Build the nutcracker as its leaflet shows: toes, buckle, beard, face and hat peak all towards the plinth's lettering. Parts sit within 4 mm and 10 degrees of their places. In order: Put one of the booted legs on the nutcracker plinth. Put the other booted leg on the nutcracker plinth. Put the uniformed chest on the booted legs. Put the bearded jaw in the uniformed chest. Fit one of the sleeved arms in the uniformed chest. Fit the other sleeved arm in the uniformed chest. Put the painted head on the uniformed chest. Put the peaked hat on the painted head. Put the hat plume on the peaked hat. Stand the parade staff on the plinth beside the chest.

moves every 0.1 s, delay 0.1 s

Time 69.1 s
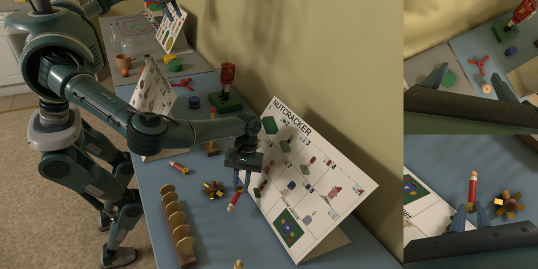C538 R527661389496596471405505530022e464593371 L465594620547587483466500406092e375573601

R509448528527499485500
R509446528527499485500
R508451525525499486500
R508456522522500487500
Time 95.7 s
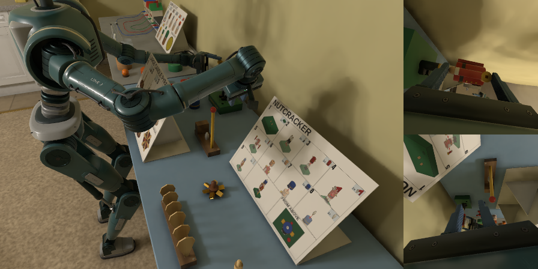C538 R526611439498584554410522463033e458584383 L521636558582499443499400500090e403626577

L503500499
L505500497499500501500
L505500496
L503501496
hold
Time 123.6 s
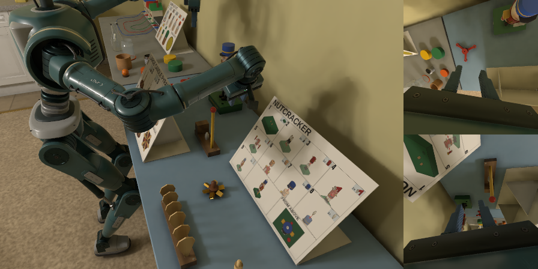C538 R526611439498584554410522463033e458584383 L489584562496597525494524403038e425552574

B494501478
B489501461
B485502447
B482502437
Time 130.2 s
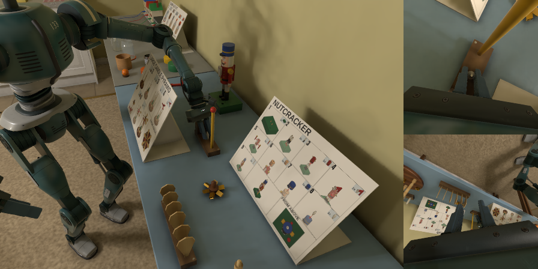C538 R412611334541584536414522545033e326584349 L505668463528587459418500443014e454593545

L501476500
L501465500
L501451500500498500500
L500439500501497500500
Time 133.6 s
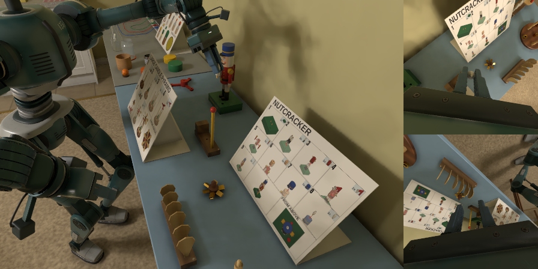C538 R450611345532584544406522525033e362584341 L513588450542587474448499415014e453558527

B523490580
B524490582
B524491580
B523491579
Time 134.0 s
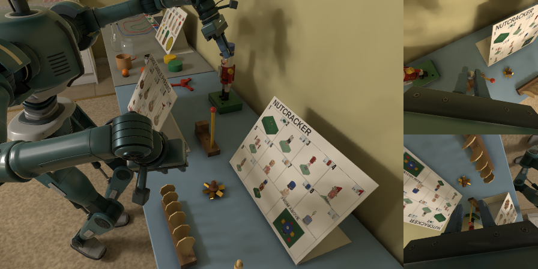C538 R485611366520584551403522502033e401584341 L522588482547587484469499405014e447558543

B522491576
B521491571
L500500500501499500500 B519491565
B516492558
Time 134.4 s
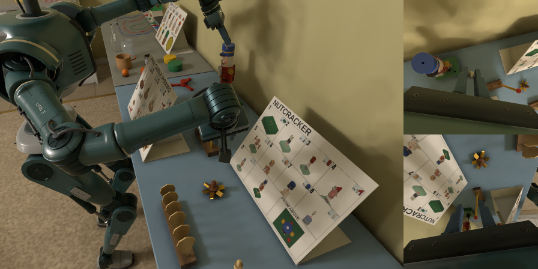C538 R514611393508584554404522480033e438584350 L524588515549587495491499400014e437558557

B514494550
B512495540
B509496530
B505497519
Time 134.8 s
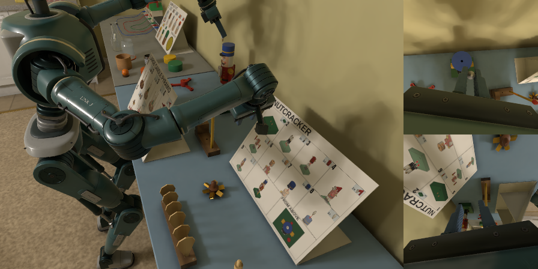C538 R529611415500584554409522466033e460584361 L521588537549587504507500400014e428558565

B502499508
hold
hold
hold
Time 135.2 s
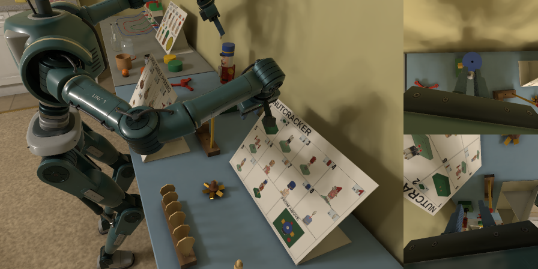C538 R532611420498584554410522463033e465584364 L520588541549587505511500401014e426558567

hold
hold
L501499499499501500500
hold
hold
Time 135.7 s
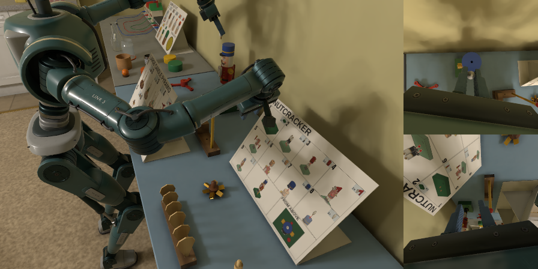C538 R532611420498584554410522463033e465584363 L520588541549587504510499401014e426558566

hold
L504502500
L509504500
L516507500
L519508500500500499500
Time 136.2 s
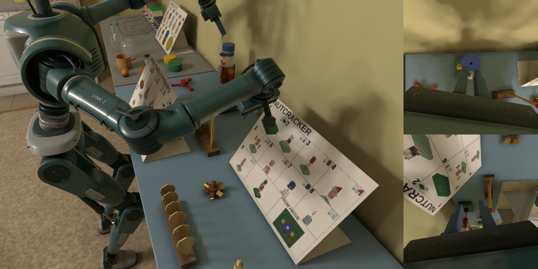C538 R532611420498584554410522463033e465584363 L522589541549587504510499401014e428558565

L516509500
L511508501
hold
hold
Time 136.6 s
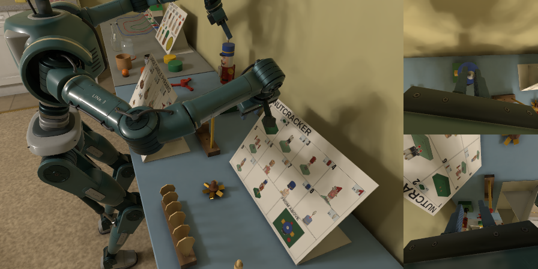C538 R533611420498584554410522463033e465584363 L528592541549587504510499401014e431560560

L500500499
hold
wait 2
L500501500
L500503500
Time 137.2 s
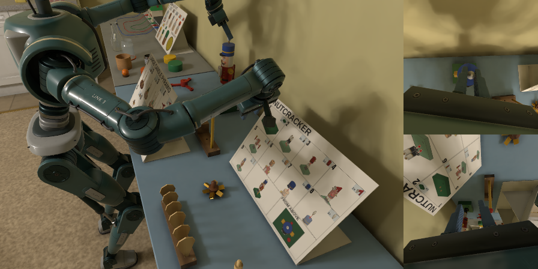C538 R532611420498584554410522463033e465584363 L529593541550587504510499401014e432560560

L500505500
L500506501
L500506501
L500506500
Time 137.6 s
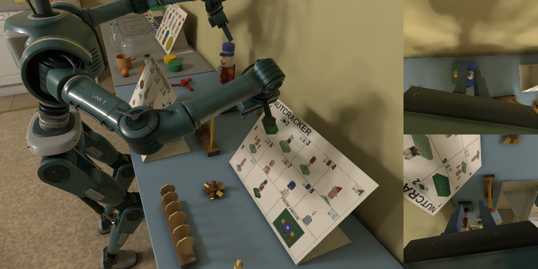C538 R532611420498584554410522463033e465584363 L529595541550587504510499401014e432561560

L500506500
L500506500
L500505500
L500503500
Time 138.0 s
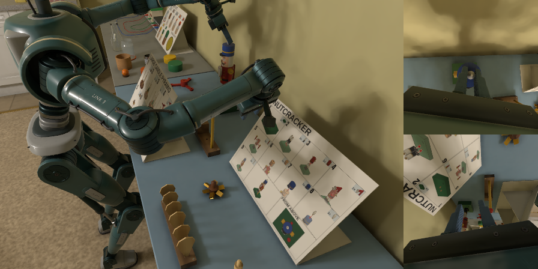C538 R532611420498584554410522463033e465584363 L529597541550587504510499401014e432563561

hold
L500503500499500501500
hold
hold
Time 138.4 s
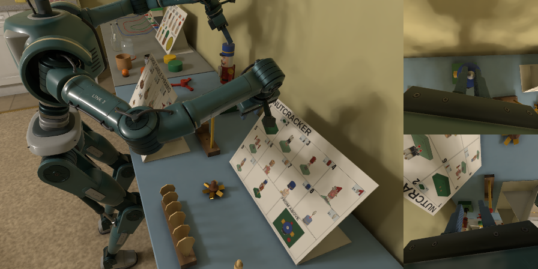C538 R532611420499584554410522463033e465584363 L529597541550587504510499401014e431563561

L500500500500500500500
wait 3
L500500500500500500514
hold
hold
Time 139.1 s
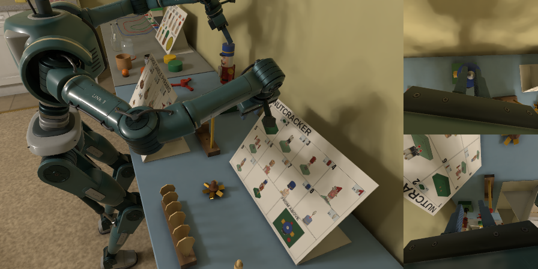C538 R532611420498584554410522463033e465584363 L529597541550587504510499401020e431563561

hold
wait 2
L498498500
L495495499
L488489500
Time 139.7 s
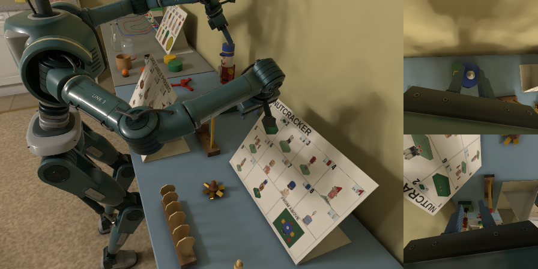C538 R533611420498584554410522463033e465584363 L529597541550587504510499401028e431563561

L481486502500501500500
L472489506500502500500
L464495510500503500500
L458501513500504499500
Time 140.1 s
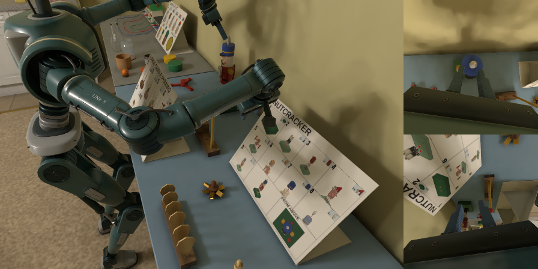C538 R533611420498584555410522463033e465584363 L521592542550587503509499400028e426560568

L455504514500505499500
L453505515500505499500
L455504514500504499500
L460504512500504499500
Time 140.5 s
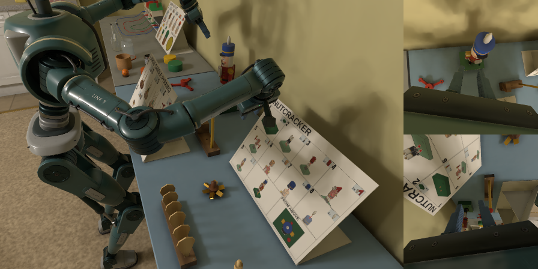C538 R532611420498584555410522463033e465584363 L503593548552585501503499400028e410563583

L468504510500503500500
L481503506500502500500
hold
hold
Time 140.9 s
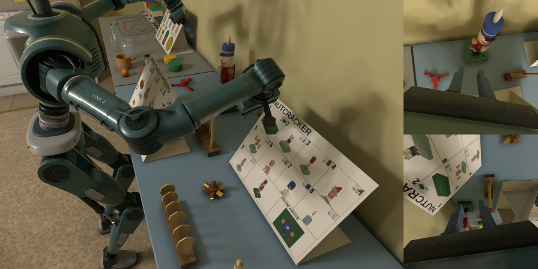C538 R532611420498584555410522463033e465584363 L489594552554584499498499400028e397565590

hold
hold
R500496500e500496500 L500496500e500493500
R500489500e500489500 L500489500e500486500
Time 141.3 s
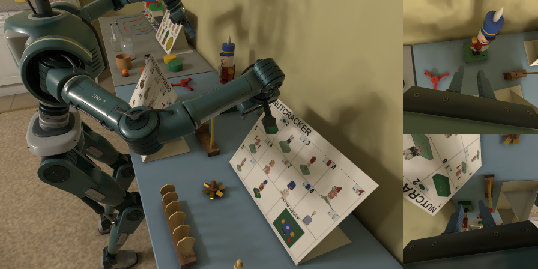C538 R532611420498584554410522463033e465584363 L489594552554584499498499400028e397565590

R500481500e500481500 L500481500e500480500
R500475500e500477500 L499476500e500477500
R500471500e501474501 L500472500e501475499
R500473500e501475500 L500473500e501475499
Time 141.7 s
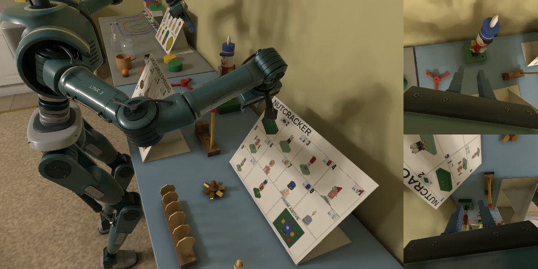C538 R533604420498584554410522463033e465577364 L489587552554584499498499400028e397557590

R500479500e500479500 L500479500e501479500
R500479500e500480500 L500479500e501480500
R500477501e500478500 L500477500e501477500
R500477501e500477500 L500477500e500476500
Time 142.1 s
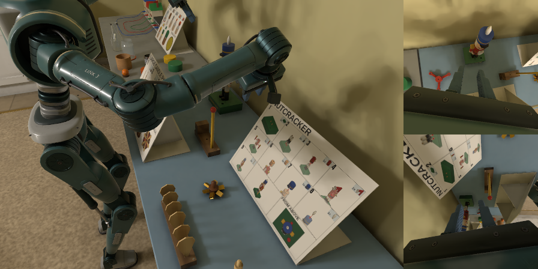C538 R533593420498584554410522463033e465568364 L489576552553585499498499400028e397548590

R500480500e500478500 L500480500e500478500
R500484500e499480499 L500485500e500480501
R500492500e499488499 L500492500
hold
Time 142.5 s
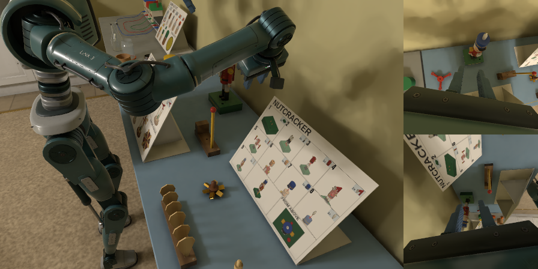C538 R532584420498584554410522463033e465558364 L489568552553584499498499400028e397538590

hold
hold
hold
R499501500499497500503
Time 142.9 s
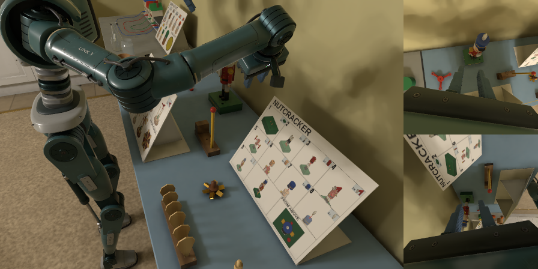C538 R532584420498584554410522463033e465557363 L489567552553585499498499400028e397538590

R497504501497494499500
R495510503495488498500
R492514504492481497500
R490518504490475495500
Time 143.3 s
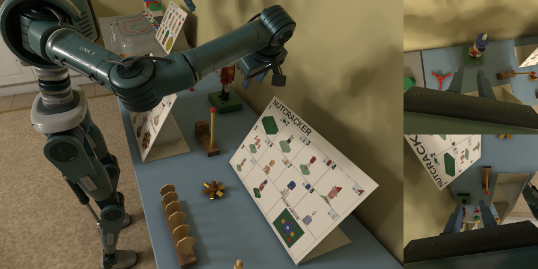C538 R531586420495586551414522454036e466558365 L489567552553584499498499400028e397538590

R490520505489472494500
R490522505490471492500
R490522506491470491500
R490522506491470490500
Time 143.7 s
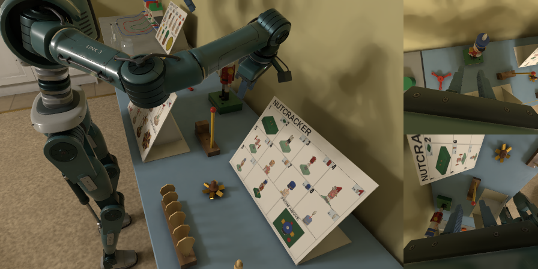C538 R527594422486593534440519422036e469559369 L489567552553584499498499400028e397538590

R491522506492470489500
R492522507494469488500
R492521507496469487500
R493520508497470487500
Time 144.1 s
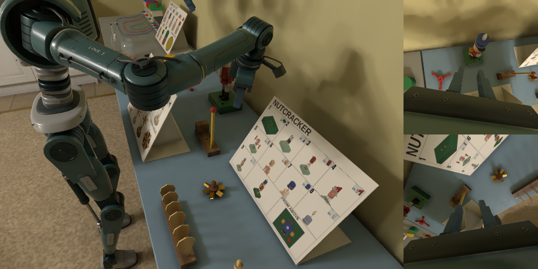C538 R523604425491598517484515403036e469561370 L489567552553584499498499400028e397538590

R493521508499470487500
R493521509501470486500
R493521509502470486500
R492521510503470487500
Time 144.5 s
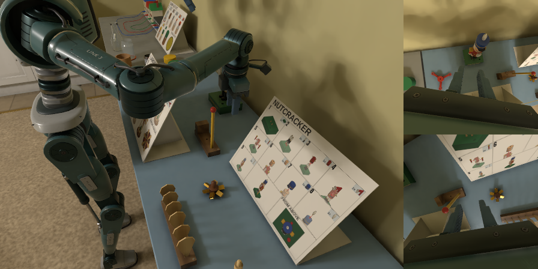C538 R520613429504599514530512405036e466564366 L489567552553584499498499400028e397538590

R492521511505469488500
R492520511507469488500
R491520512508470489500
R490520512509470490500
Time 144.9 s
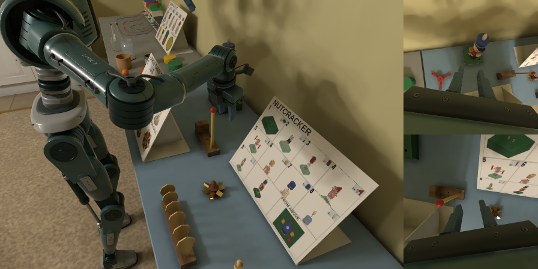C538 R517622433514596524570508429036e461567361 L489567552553584498498499400028e397538590

R490520513510469491500
R489519512511470492500
R489519512511471494500
R489517510511473495500
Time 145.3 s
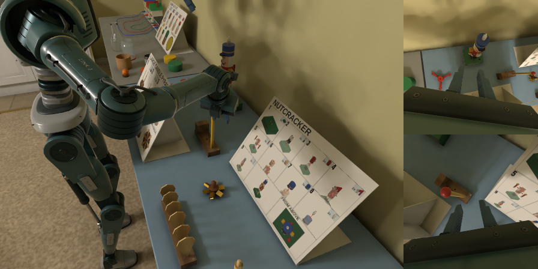C538 R513630439512589544594504467036e457570358 L489567552553584499498499400028e397538590

R490514510510476497500
R492511507508481498500
R494508505506487499500
R497504503503493499500
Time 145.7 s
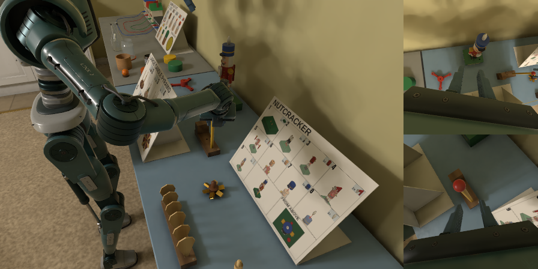C538 R508636443499582558600501501036e456574359 L489567552553584499498499400028e397538590

hold
hold
R500500499500500500500
hold
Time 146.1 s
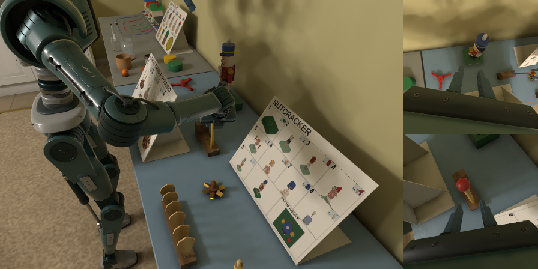C538 R508637443496580560600500507036e456576360 L489567552553584499498499400028e397538590

hold
R499507506
R499515512501500500500
R498522516e506510512
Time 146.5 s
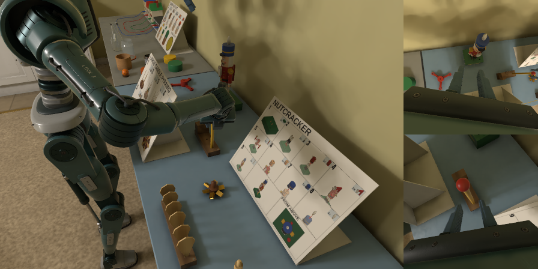C538 R507639445496580560600500507036e457576361 L489567552554584499498499400028e397538590

R499523517
R499520516500500500500
R498515512
R499508506
